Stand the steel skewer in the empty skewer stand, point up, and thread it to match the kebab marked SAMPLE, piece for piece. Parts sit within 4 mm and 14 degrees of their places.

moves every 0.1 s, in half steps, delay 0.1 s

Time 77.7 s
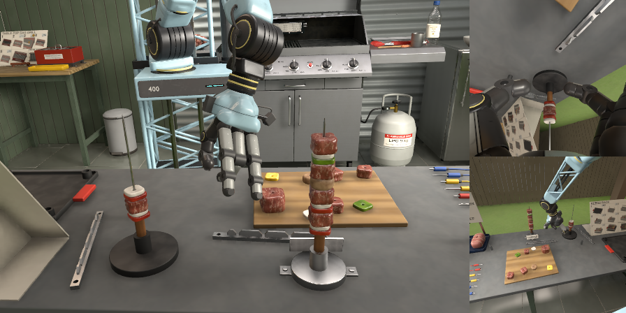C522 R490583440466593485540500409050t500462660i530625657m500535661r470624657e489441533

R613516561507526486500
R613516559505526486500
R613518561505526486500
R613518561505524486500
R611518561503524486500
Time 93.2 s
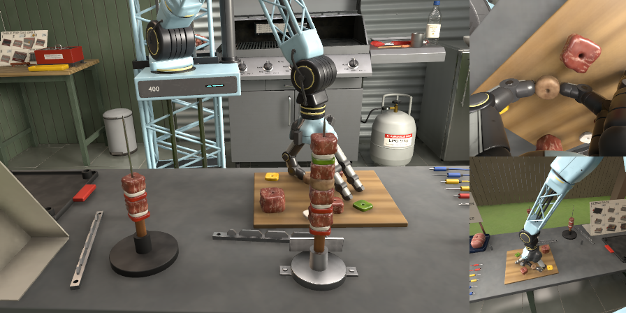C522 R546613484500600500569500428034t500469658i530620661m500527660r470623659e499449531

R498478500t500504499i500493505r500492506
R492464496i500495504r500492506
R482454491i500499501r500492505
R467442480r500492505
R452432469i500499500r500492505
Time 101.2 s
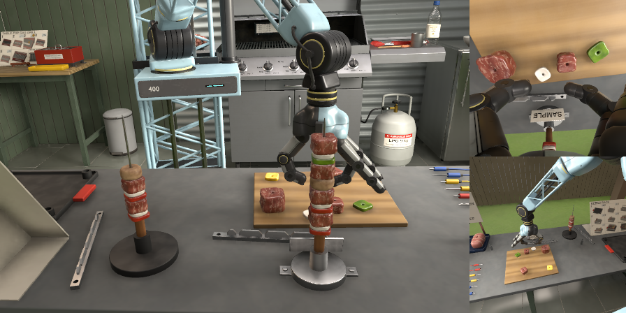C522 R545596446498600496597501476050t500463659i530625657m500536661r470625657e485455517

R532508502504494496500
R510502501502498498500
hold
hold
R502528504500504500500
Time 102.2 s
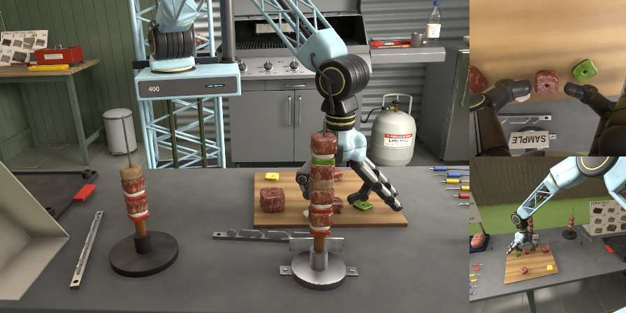C522 R553609448500600500598501478050t500463659i530625657m500536661r470625657e490466511

R502508500
hold
hold
Rt500501499m500498499
Rt500505499m500495499
Rm500495499
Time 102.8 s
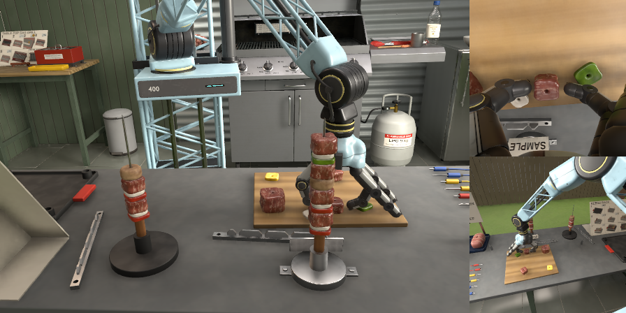C522 R554612448500600500598500478048t500463659i530625657m500535661r470625657e491468510

hold
Rm500495500
Rt500505500m500495500
Rt500506500m500495500
Rt500501500m500499500
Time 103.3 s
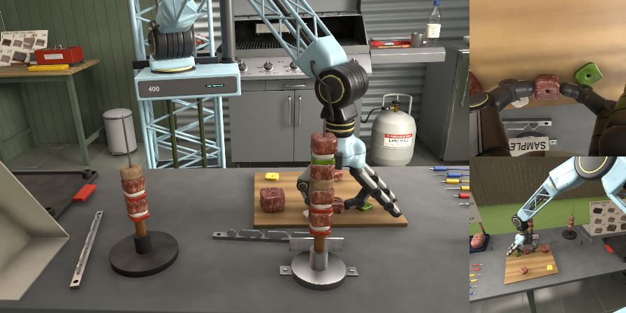C522 R554612448500600500598500478036t500469658i530625657m500528660r470625657e491468510

Rt500500499i500499501m500497499r500499501
Rt500502498i500494505m500494497r500495504
Ri500493506r500491508
Rt500504499i500492506m500494498
Ri500492506r500492506
R498490500i500492506r500492506
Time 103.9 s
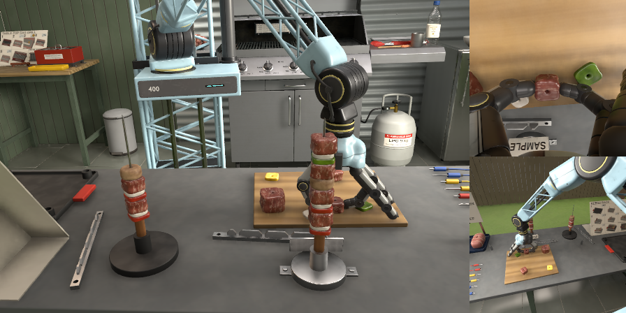C522 R554612448500600500598500478034t500470658i530618663m500526660r470617663e491468510

R498478500i500492505m500494498r500492506
R492462500i500492505r500493505
R480450499i500492505r500497502
R460436496500506500500i500492505
R440426495500512500500i500492504
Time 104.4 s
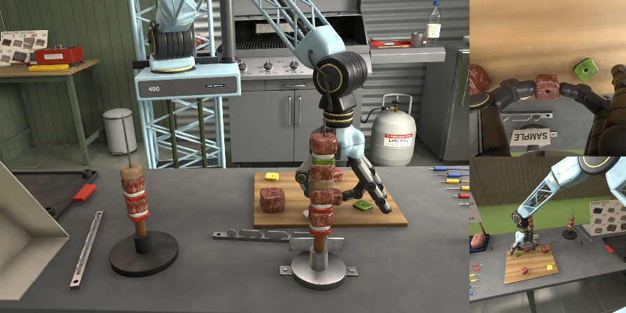C522 R551604448500600500598500478033t500470658i530604672m500526660r470607671e486460514

R420418491500516500500
R407414489502518500500i500496502r500499500
R397412486502518500500i500496501
R391416484502520500500t500504498i500497501r500497501
R389418482502520502500r500495503
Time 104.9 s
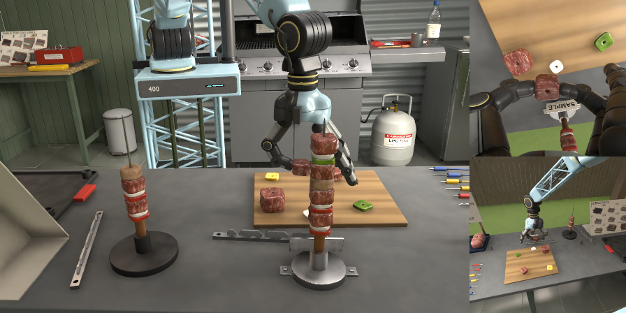C522 R531584445501600500594499465033t500470658i530596676m500526660r470606671e473447520

R389420478502520502500r500493503
R389422474502520502500
R389424472500520500500t500503499r500496502
R390426470500520500500r500496502
R388428467502520500500
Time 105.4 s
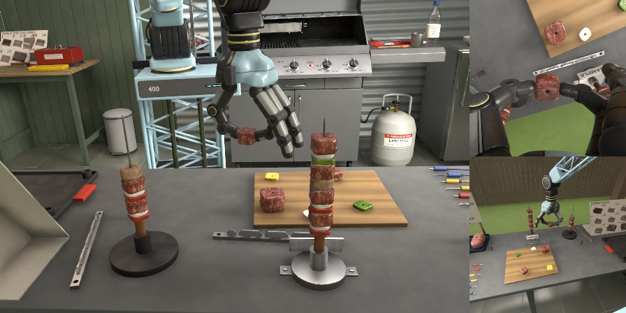C522 R500562439501600499585499448033t500470658i530595676m500526660r470598675e456433531

R386430463502520502500
R386434459502518502500
R388438455500518500500
R391444452500518500500
R399456450500518502500
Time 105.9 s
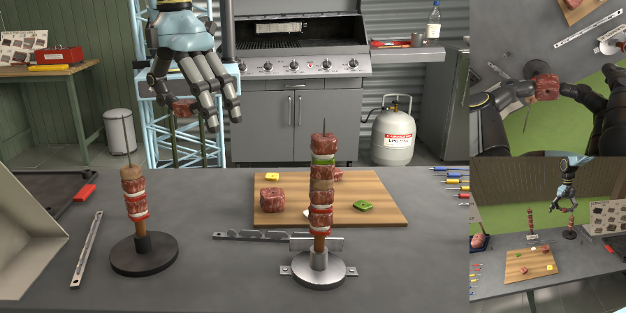C522 R474546430501600500576500435033t500470658i530595676m500526660r470595676e447431533

R413468451500516502500
R430482456500512500500
R446492465500510500500
R469500478
hold
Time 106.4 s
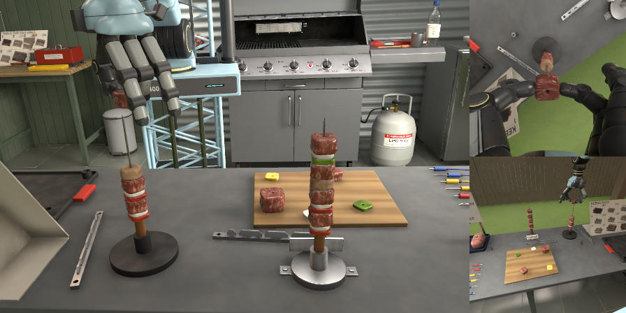C522 R452538418501600500567500426033t500470658i530595676m500526660r470595676e440435528

R502500500
hold
hold
R502506502
R502512502
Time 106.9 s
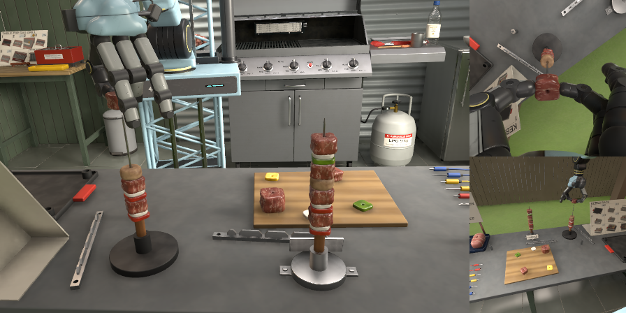C522 R451538417500600500566500425033t500470658i530595676m500526660r470595676e440436528

R502520500
R500524500
R500532500496500506500
R500540500489500511500
R502544500483500519500
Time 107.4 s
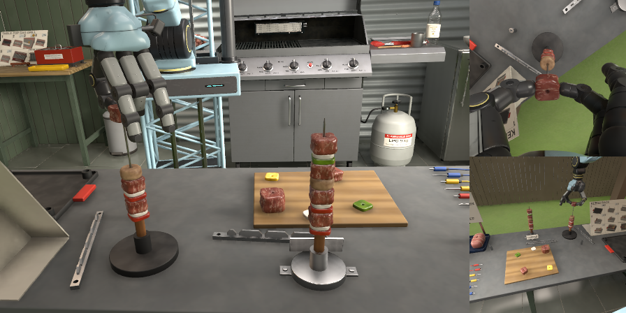C522 R451545417498600498566500425033t500470658i530595676m500526660r470595676e441436527

R500546500479500525500
R500548502474500529500
R500548502474500531500
R500546500474500531500
R502546500474500529500
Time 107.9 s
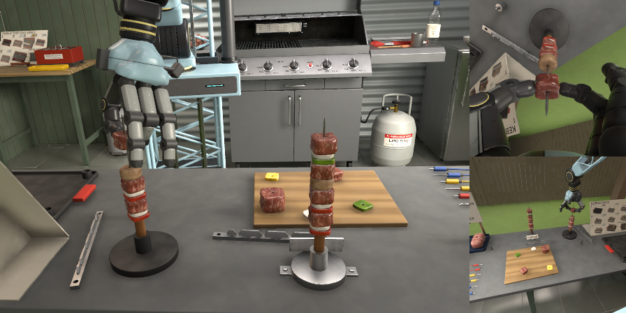C522 R450558416473594477566501425033t500470658i530595676m500526660r470595676e455434531

R502542500477500525500
R500534502483500519500
R498520500
R498508500496500504500
R500500500498500502500
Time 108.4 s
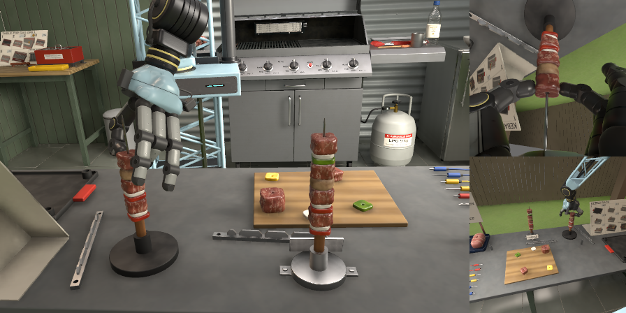C522 R450565416462586466566500425033t500470658i530595676m500526660r470595676e467435531

hold
R500500500
hold
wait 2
Rt500502499m500497499
Rt500501500m500499500
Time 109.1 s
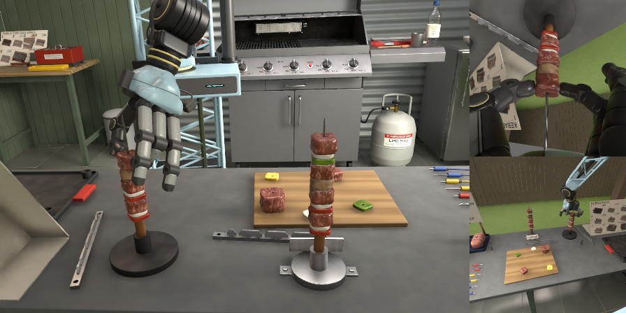C522 R450565416461586466566500425033t500470658i530595676m500526660r470595676e468435531

Rt500499500m500501500
hold
Rt500499500m500501500
Rt500498500
Rt500495500m500504499
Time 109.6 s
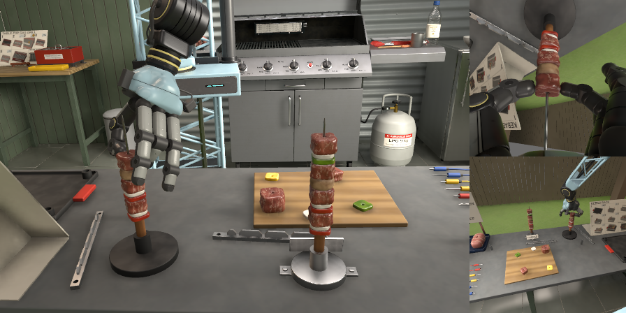C522 R450565416461586466566500425036t500469658i530595676m500528660r470595676e468435531

Rt500493500i500513493m500507499r500513493
Rt500496500i500520489m500505500r500519489
Ri500520488r500522486
R508500506i500516489r500515489
R525500521i500511492r500511492
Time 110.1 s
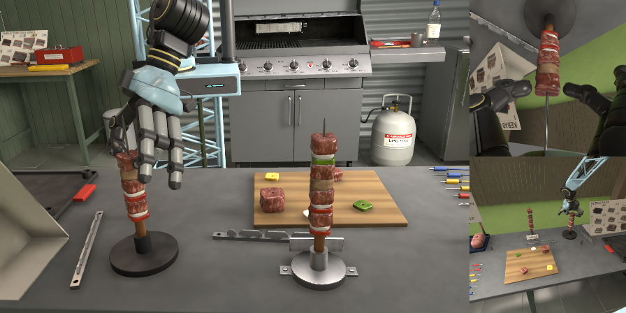C522 R450565416461586466566500425047t500463658i530613666m500534660r470613666e468435531

R546500537i500507494r500507495
R565502550
R583508557i500502498r500501499
R601516562504500498500
R613520563506500494500r500502498
